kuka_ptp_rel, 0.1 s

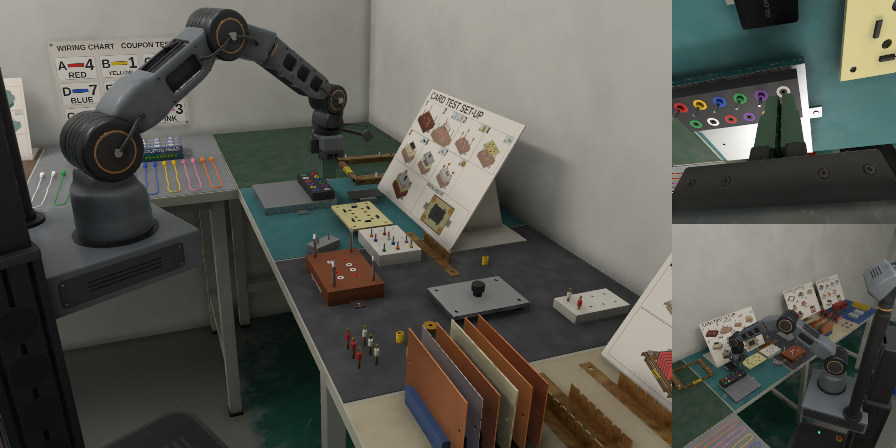R joints -1 50 76 0 54 26, 616 7 85, -1 1 -100, -43 -90 0, 2. Torso joints 523. Base. Camera -333 -1030 557, 63 67 -40, 73 -69 -1

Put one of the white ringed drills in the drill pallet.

PTP_REL {A1 0.01, A2 0.29, A3 0.03, A4 0.00, A5 -0.31, A6 -0.01}
GRIP(0.0)
